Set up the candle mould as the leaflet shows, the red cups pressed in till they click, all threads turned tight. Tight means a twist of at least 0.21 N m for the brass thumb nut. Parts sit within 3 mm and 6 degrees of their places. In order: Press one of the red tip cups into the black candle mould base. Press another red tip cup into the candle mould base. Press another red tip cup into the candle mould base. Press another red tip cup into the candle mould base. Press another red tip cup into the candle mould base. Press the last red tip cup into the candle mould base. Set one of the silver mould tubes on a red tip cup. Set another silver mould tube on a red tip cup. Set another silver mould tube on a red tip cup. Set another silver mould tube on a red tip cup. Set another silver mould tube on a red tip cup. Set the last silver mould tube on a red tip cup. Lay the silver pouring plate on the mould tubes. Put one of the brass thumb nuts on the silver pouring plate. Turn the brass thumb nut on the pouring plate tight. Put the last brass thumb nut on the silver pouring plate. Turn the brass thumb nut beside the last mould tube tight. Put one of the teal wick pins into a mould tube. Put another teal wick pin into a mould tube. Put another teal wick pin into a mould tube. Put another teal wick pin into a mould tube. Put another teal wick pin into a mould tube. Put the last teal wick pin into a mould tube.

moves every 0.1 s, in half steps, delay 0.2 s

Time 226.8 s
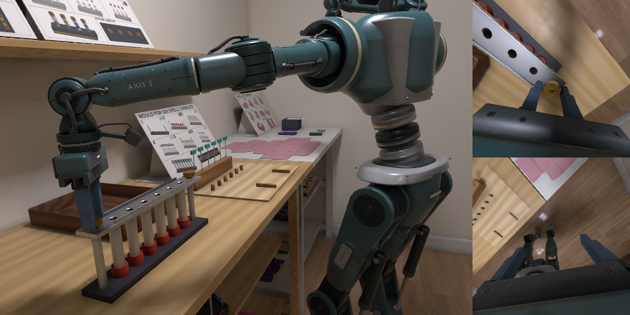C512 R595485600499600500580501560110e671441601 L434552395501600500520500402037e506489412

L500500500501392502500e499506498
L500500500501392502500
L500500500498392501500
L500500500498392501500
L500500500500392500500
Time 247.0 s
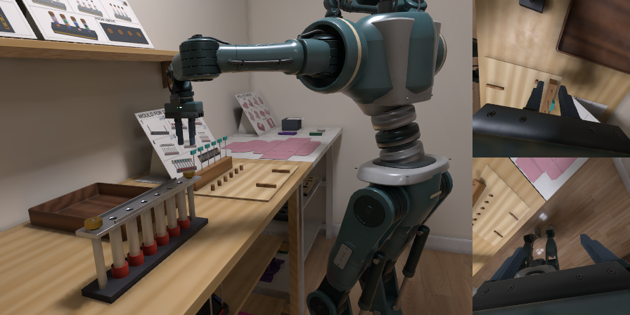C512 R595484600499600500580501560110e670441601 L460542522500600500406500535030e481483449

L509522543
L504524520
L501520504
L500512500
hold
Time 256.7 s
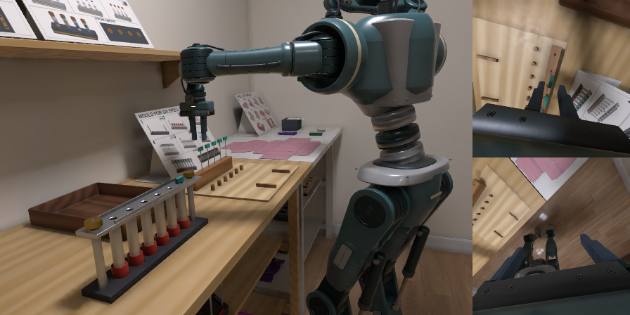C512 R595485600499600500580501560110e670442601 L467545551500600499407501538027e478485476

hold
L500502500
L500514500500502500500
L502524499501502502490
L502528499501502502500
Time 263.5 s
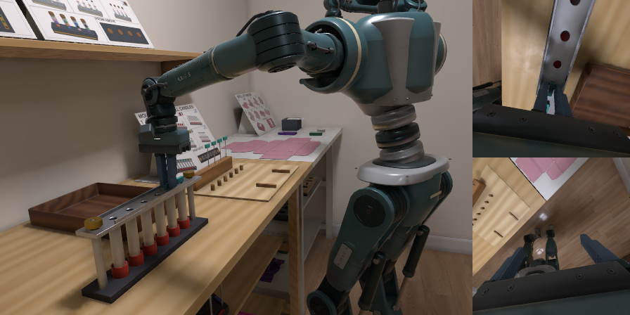C512 R595485600499600500580501560110e670441601 L457553447500600501408500540014e518480404

L511478583
L513492603
L514496609
L514496607
L514496609500498500500
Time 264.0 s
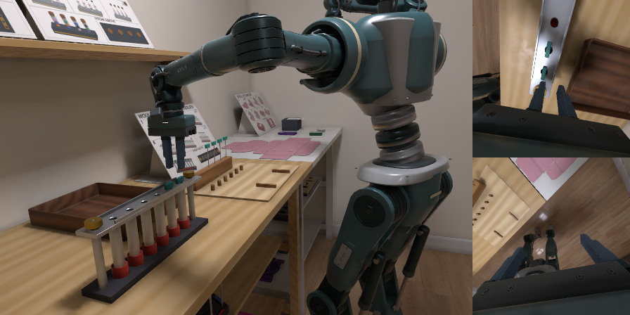C512 R595485600499600500580501560110e670441601 L460547467500600501408500540024e511480409

L514496609500498500503
L512494609
L514494607
L514496607
L514496607500500500500
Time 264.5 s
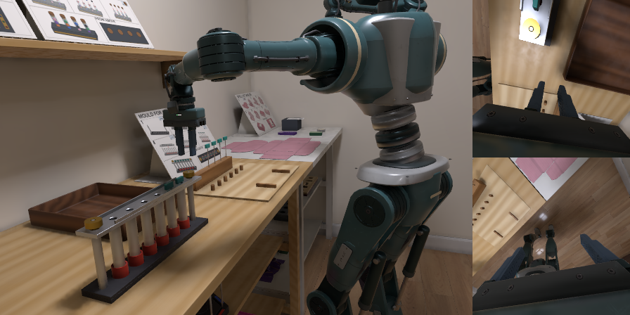C512 R595485600499600500580501560110e670441601 L463545497500600500408500539027e494483425

L514496607
L514494607e464506595
L514494609e471502603
L512494609500498500500e479504603
L514496607e487504607
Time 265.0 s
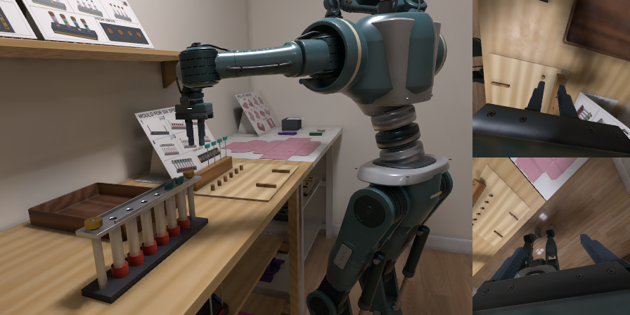C512 R595485600499600500580501560110e670442601 L467544527500600500408500539027e481487450

L513496605e495502600
L513496603
L512502586
L509516562501500502500
L505524536
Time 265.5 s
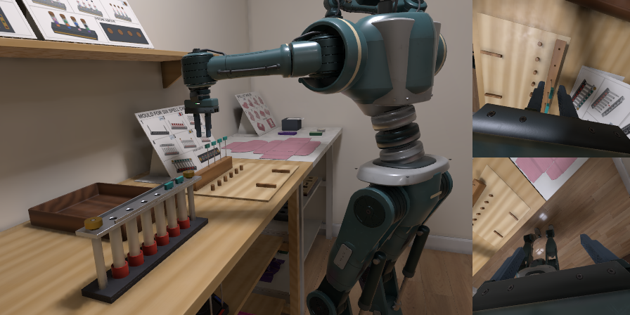C512 R595485600499600500580501560110e670442601 L471543556501600499408501538027e478488479

L502524514
L498516501
hold
hold
hold
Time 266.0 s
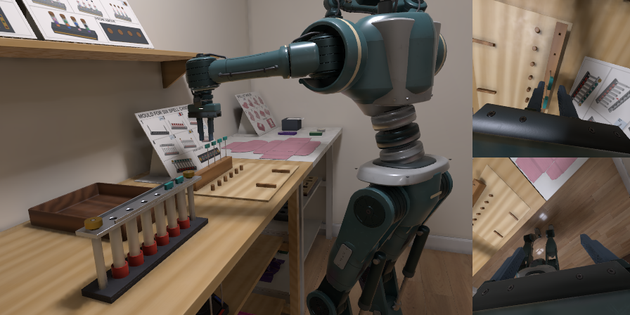C512 R595485600499600500580501560110e670442601 L472548563500600499408500538027e479490488

L502512499
L502524499502500499490
L502528499
L502522499
L500512500
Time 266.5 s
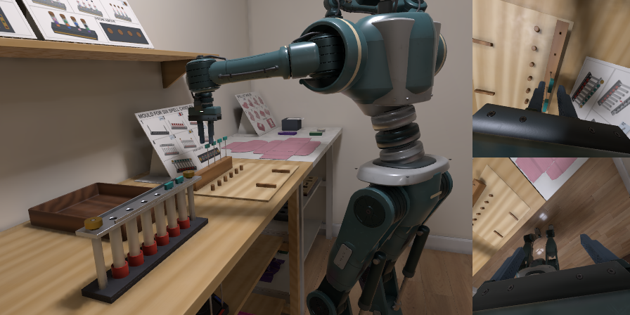C512 R595485600499600500580501560110e670442601 L472551562500600500408500538021e479491487

L500504500
hold
L500500500500502500483
hold
hold
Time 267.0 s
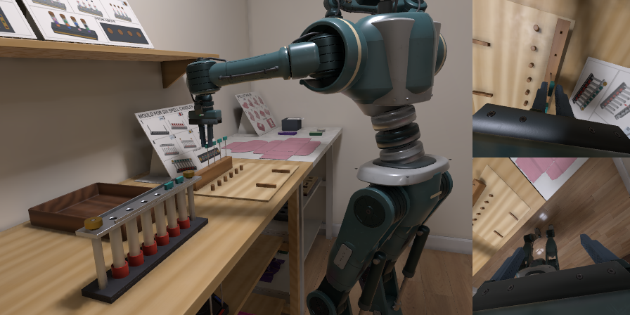C512 R595485600499600500580501560110e670442601 L472553562500600500408500538015e479493487

hold
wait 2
L500468500
L499434498
L500414492e495458491
L497412478
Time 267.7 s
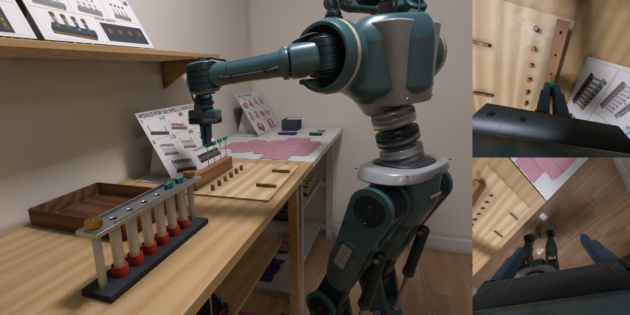C512 R595485600499600500580501560110e670442601 L472551562500600500408500539007e479492487

L490432447
L485458417
L485472402
L484474400
L485476402
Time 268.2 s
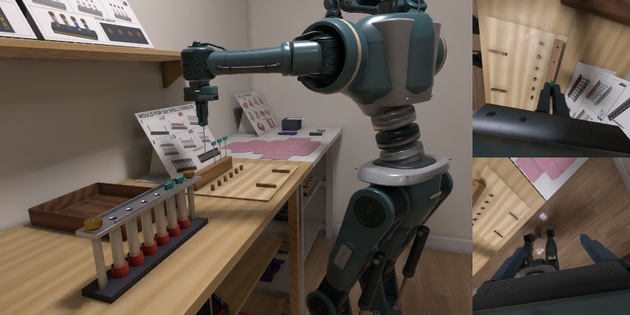C512 R595485600499600500580501560110e670442601 L470531551500600501408500539007e478484476

L484474400
L484474400
L484474400
L484474400
L485474402
